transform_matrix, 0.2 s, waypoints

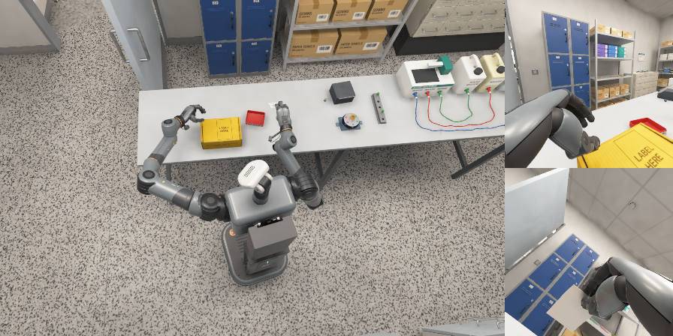R 561 -274 1124, 85 -15 -50, 50 -5 86, 0, tips 17 39 122, 24 51 124, 6 51 124, -14 43 57. L 656 127 1064, -2 -69 -72, -88 35 -32, 26, tips 17 -25 124, 25 -68 124, 6 -68 124, -13 -40 67. Base. Camera -316 195 2639, 35 -14 -93, -30 -95 3
right matrix: 0.157 0.499 0.852 0.561 0.987 -0.052 -0.151 -0.274 -0.031 0.865 -0.501 1.124; gripper: 0.000; thumb: 0.017 0.039 0.122; index: 0.024 0.051 0.124; middle: 0.006 0.051 0.124; ring: -0.014 0.043 0.057
left matrix: -0.477 -0.879 -0.016 0.656 -0.630 0.354 -0.691 0.127 0.613 -0.320 -0.722 1.064; gripper: 0.026; thumb: 0.017 -0.025 0.124; index: 0.025 -0.068 0.124; middle: 0.006 -0.068 0.124; ring: -0.013 -0.040 0.067
base: 0.000 0.000 0.000

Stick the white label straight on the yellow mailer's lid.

right matrix: 0.156 0.494 0.855 0.562 0.987 -0.047 -0.152 -0.220 -0.035 0.868 -0.495 1.124; thumb: 0.020 0.053 0.117; index: 0.023 0.042 0.120; middle: 0.006 0.046 0.121; ring: -0.013 0.042 0.057
left matrix: -0.477 -0.879 -0.016 0.656 -0.629 0.354 -0.692 0.127 0.613 -0.320 -0.722 1.064; thumb: 0.016 -0.026 0.124; index: 0.025 -0.068 0.125; middle: 0.006 -0.068 0.125
